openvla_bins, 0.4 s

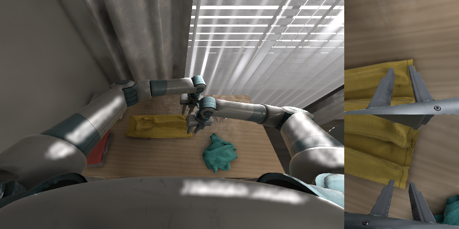R 123 107 712, -12 54 83, 99 -3 16, 34. L 96 -8 784, -11 54 84, 99 9 8, 34. Base. Head 0 57. Camera 1471, 0 -54 -84

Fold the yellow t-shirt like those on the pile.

127 130 130 128 131 133 69 135 131 130 129 121 120 67 128 128 128 128 128
